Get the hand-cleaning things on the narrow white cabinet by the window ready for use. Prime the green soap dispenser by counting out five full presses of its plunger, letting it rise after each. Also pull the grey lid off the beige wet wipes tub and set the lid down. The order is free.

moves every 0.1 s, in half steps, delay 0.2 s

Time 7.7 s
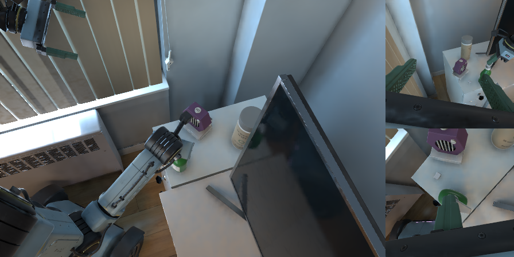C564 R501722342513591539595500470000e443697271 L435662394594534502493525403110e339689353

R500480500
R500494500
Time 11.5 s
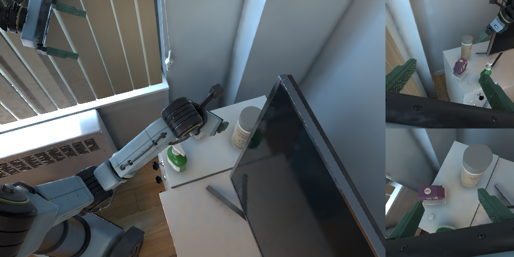C564 R525693354538580547581496441100e448690298 L435662394594534502493525403110e339688353

R568446519516530485500e515474540
R564450518516530485500e501468548
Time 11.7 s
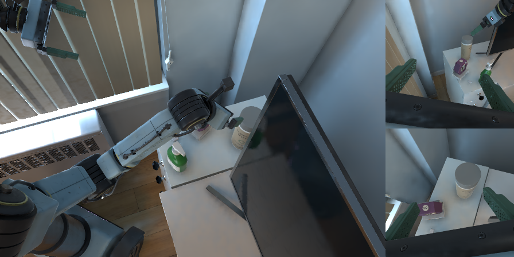C564 R533686357547575547574496433110e449687304 L435662394594534502493525403110e339688353

R555458514516526487500e498472540
R547468511513524488500
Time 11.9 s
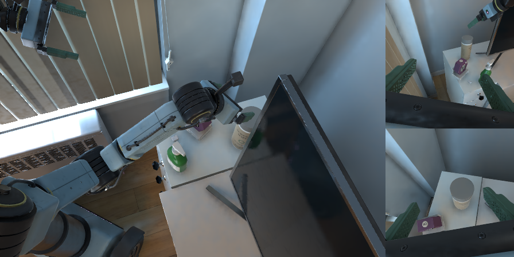C564 R541681359556569545565496424110e451684309 L435662394594534502493525403110e339689353

R538480508511520489500
R525486507509514493500
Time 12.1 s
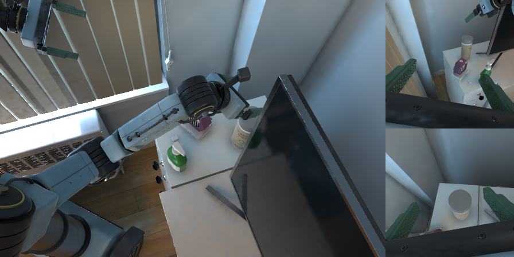C564 R546677360563564543558498418110e451681313 L435662394594534502493525403110e339688353

R511492504506508496500
R504496501
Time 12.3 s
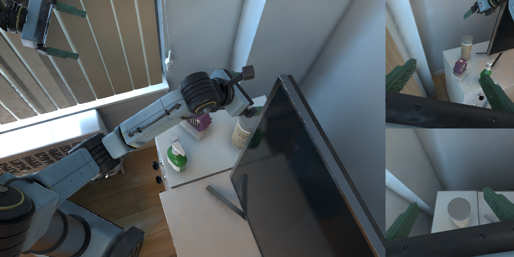C564 R550675361568560541552499415110e452679315 L435662394594534502493525403110e339688353

hold
hold
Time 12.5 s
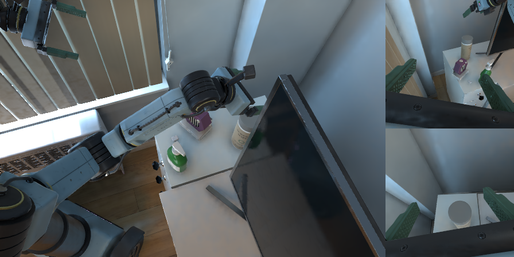C564 R551674361570559541550500413110e452679316 L435662394594534502493525403110e339688353

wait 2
R500508500e501510498 L500508500e500508500
R500522500e501522498 L500520500e500522500
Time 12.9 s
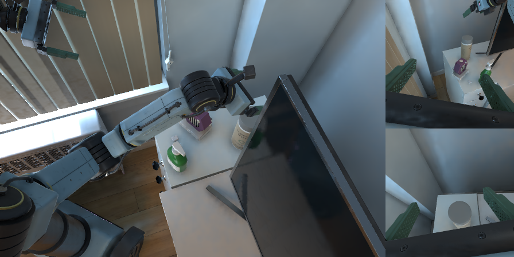C564 R551674361570559541550500413110e452679316 L435662394594534502493525403110e339688353

R500536500e500536500 L500536500e500536500
R500546500e498544499 L500546500e499544497
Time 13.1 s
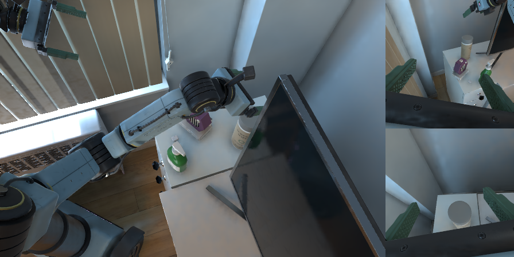C564 R551675361570559541550500413110e452679316 L435663394594534502493525403110e339689353

R500556500e495546496 L500556500e496546494
R500546500e496542499 L500546500e499542497
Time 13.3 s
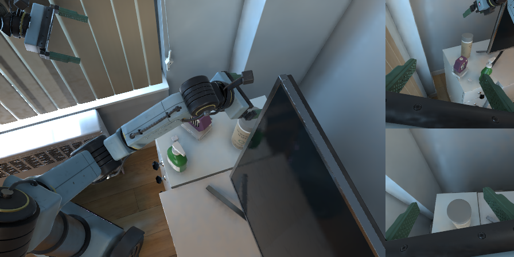C564 R551680361570559541550500413110e452683316 L435668394594534502493525403110e339693353

R500542500e498542499 L500544500e500542500
R500540500e500542500 L500540500e502542501
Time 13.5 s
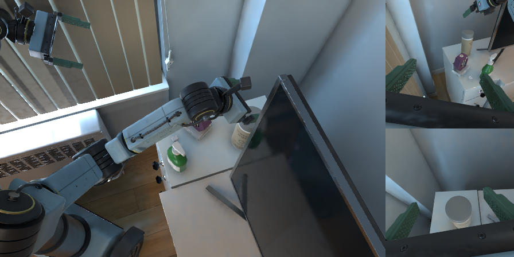C564 R551686361570559541550500414110e451688315 L435674394594534502493525403110e339698353

R500544500e500544500 L500544500e500542500
R500540500e500542500 L500538500e501540503
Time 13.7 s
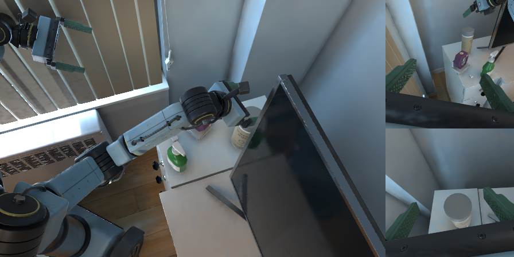C564 R551690361570559541550500413110e451693315 L435678394594534502493525403110e339702352

R500542500e500542500 L500542500e500542500
R500540500e500542500 L500540500e500542500
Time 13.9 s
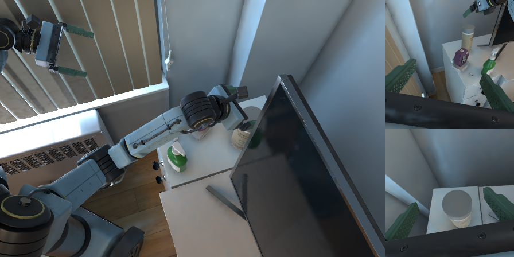C564 R551695361570559541550500413110e451697315 L435683394594534502493525403110e339707352

R500540500e500540500 L500540500e501540503
R500530500e503538503 L500532500e502538505
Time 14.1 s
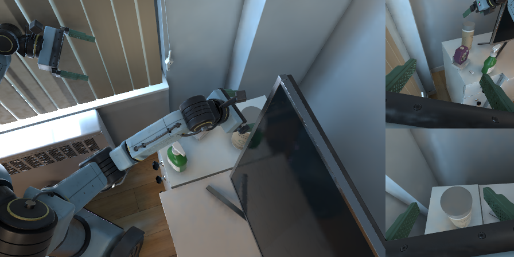C564 R551699361570559541550500413110e451702315 L435688394594534502493525403110e339711352

R500518500e505528504 L500520500e504528506
hold
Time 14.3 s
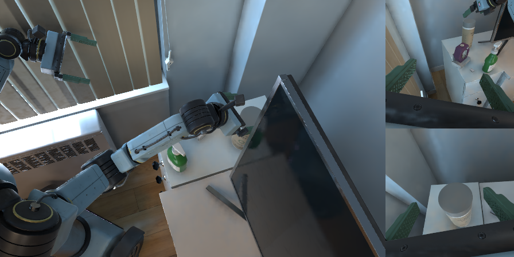C564 R551704361570559541550500413110e451707315 L435692394594534502493525403110e339716353

hold
L500500500
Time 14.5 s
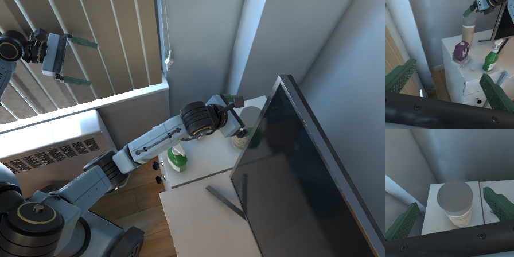C564 R551705361570559541550500413110e452710316 L435693394594534502493525403110e339719353

hold
hold
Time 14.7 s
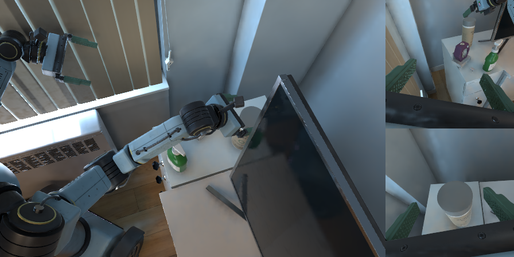C564 R551705361570559541550500413110e452710316 L435693394594534502493525403110e339719353

R506524500e490498505
R513548500e485498505
R519566505
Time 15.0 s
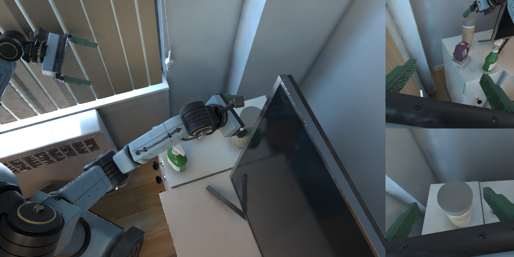C564 R551705361570559541550500413110e452710316 L435693394594534502493525403110e339719353

R523576507
R525574507e501502498
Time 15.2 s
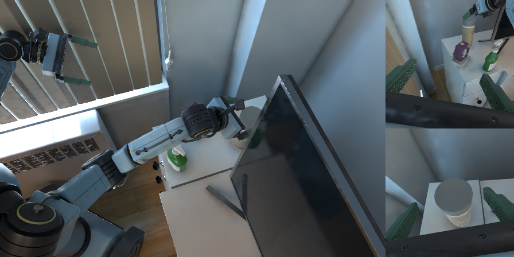C564 R552710361570559541550500414110e450710316 L435693394594534502493525403110e339719353

R522566508e502496505
R517550511e506498502
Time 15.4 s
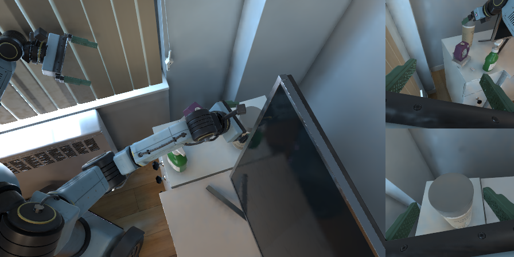C564 R555718362570559541550500413110e451711315 L435693394594534502493525403110e339719353

R512538507e505496504
R507518503e500496506
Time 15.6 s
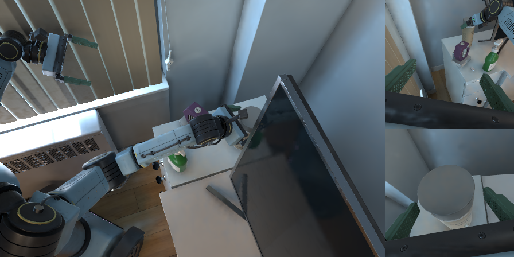C564 R558725363570559541550500413110e451710315 L435693394594534502493525403110e339719353

hold
R500500500
